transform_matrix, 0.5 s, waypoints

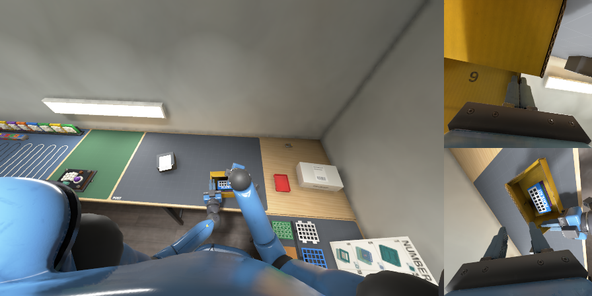R 469 15 281, 57 11 -82, -82 18 -54, 46. L 481 133 111, 96 24 -16, -24 97 -4, 6. Base. Camera 105 12 925, 62 10 -78, 16 -99 0
right matrix: -0.089 -0.820 0.566 0.469 -0.976 0.184 0.113 0.015 -0.197 -0.542 -0.817 0.281; gripper: 0.046
left matrix: -0.141 -0.245 0.959 0.481 -0.079 0.969 0.236 0.133 -0.987 -0.042 -0.156 0.111; gripper: 0.006
base: 0.000 0.000 0.000

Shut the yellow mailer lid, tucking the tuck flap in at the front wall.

right matrix: 0.169 -0.878 0.448 0.510 -0.985 -0.141 0.094 0.043 -0.020 -0.457 -0.889 0.265
left matrix: -0.140 -0.247 0.959 0.482 -0.079 0.968 0.238 0.133 -0.987 -0.042 -0.155 0.111; gripper: 0.000
